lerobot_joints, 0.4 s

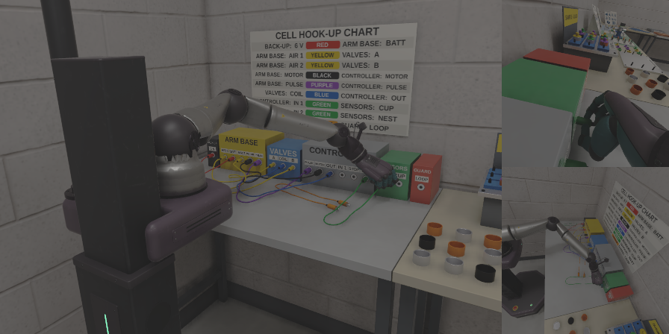R joints -15 87 -68 64 49 32 80, 723 -271 45, 46 -6 -89, -13 -99 0, 1, tips 16 35 106, 18 57 108, 7 45 63, -10 43 56, -22 42 51. Torso joints 697. Base. Camera -543 -619 509, 79 54 -29, 56 -83 -4
{"j1.pos": -15.5, "j2.pos": 86.7, "j3.pos": -67.9, "j4.pos": 64.1, "j5.pos": 49.5, "j6.pos": 31.7, "j7.pos": 79.6, "grip.pos": 1, "thumb_x.pos": 16.0, "thumb_y.pos": 34.8, "thumb_z.pos": 105.7, "index_x.pos": 18.3, "index_y.pos": 57.1, "index_z.pos": 108.4, "middle_x.pos": 6.7, "middle_y.pos": 44.9, "middle_z.pos": 62.5, "ring_x.pos": -10.3, "ring_y.pos": 42.8, "ring_z.pos": 56.2, "little_x.pos": -21.9, "little_y.pos": 41.6, "little_z.pos": 51.3, "t1.pos": 696.8, "forward.pos": 0.0, "left.pos": 0.0, "turn_left.pos": 0.0}

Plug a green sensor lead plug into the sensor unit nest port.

{"j1.pos": -14.8, "j2.pos": 87.2, "j3.pos": -68.3, "j4.pos": 62.0, "j5.pos": 49.2, "j6.pos": 32.4, "j7.pos": 80.4, "grip.pos": 0, "thumb_x.pos": 19.9, "thumb_y.pos": 55.8, "thumb_z.pos": 92.6, "index_x.pos": 23.8, "index_y.pos": 35.0, "index_z.pos": 92.3, "middle_x.pos": 6.7, "middle_y.pos": 44.9, "middle_z.pos": 62.4, "ring_x.pos": -10.6, "ring_y.pos": 42.3, "ring_z.pos": 55.8, "little_x.pos": -21.5, "little_y.pos": 41.5, "little_z.pos": 51.3, "t1.pos": 696.8, "forward.pos": 0.2, "left.pos": 0.0, "turn_left.pos": 0.0}
